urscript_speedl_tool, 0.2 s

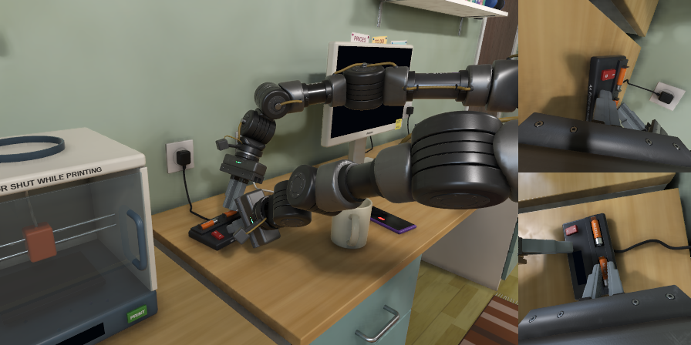R -65 372 837, -31 88 -36, -76 0 65, 12. L -52 391 747, -58 56 59, -39 -83 41, 0. Camera 1183, 1 32 95, 100 -2 0

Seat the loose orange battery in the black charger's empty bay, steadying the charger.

speedl(in_tool([0.001, 0.003, -0.008, 0.00, 0.00, 0.00]), a=5) # right
rq_move(255) # right
speedl(in_tool([0.000, 0.000, 0.000, 0.00, 0.00, 0.00]), a=5) # left
rq_move(255) # left
